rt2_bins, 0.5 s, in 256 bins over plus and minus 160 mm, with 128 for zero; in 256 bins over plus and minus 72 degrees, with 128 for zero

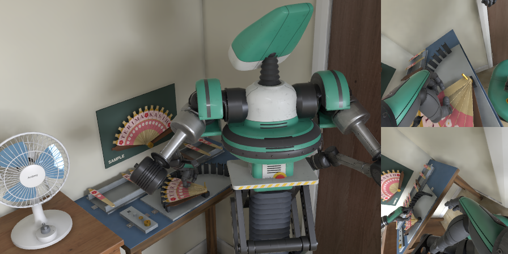R 180 -84 108, -17 96 -23, 85 2 -53, 96, tips 15 -12 123, 21 106 124, 4 106 125, -13 107 122, -28 104 102. L 237 281 35, -1 0 -100, -82 57 1, 9, tips 18 -29 107, 18 -62 109, 7 -44 68, -10 -41 61, -22 -40 56. Base. Camera -1293 283 1015, 91 -1 -42, -4 -100 -6

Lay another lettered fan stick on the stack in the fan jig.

0 128 128 128 128 128 128 0 128 128 128 128 128 128 128 128 128 128 128 128 128 128 128 128 128 128 128 128 128 212 128 134 129 126 120 128 128 128 130 128 128 129 128 128 129 128 128 128
